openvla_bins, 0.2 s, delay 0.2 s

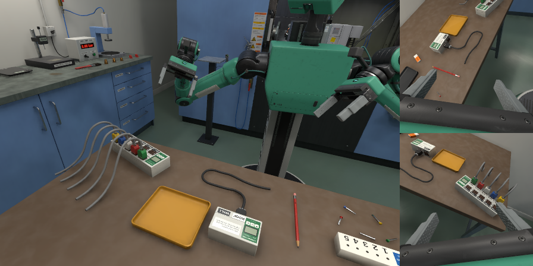R -92 -169 812, -21 90 -38, -91 -32 -25, 110. L 364 -53 599, -72 68 13, 3 -15 99, 110. Camera 460, 3 -87 -50

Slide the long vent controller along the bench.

128 138 133 128 128 128 255 128 137 134 128 128 128 255
